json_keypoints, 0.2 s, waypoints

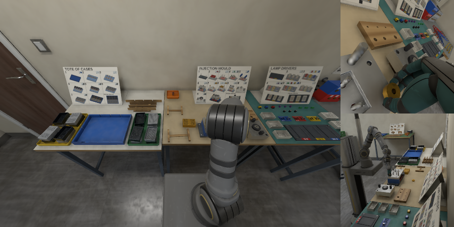R 433 -237 95, 0 1 -100, 32 -95 -1, 19, tips 13 24 104, 19 56 105, 4 54 105. Base. Head 0 48. Camera 17 159 675, 67 0 -74, 0 -100 0
{"arm": {"points": [432.6, -239.0, 214.6, 426.7, -219.0, 94.8, 439.0, -255.8, 94.4], "thumb": [12.7, 23.8, 103.8], "index": [19.5, 56.4, 104.8], "middle": [4.3, 54.0, 104.7]}, "base": [0.0, 0.0, 0.000], "head": [0.000, 0.837]}

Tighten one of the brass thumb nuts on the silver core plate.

{"arm": {"points": [435.6, -236.5, 215.3, 438.7, -225.7, 95.3, 431.7, -248.4, 95.4], "thumb": [16.5, 41.5, 97.8], "index": [18.8, 47.9, 102.8], "middle": [4.5, 46.2, 101.8]}, "head": [0.002, 0.839]}
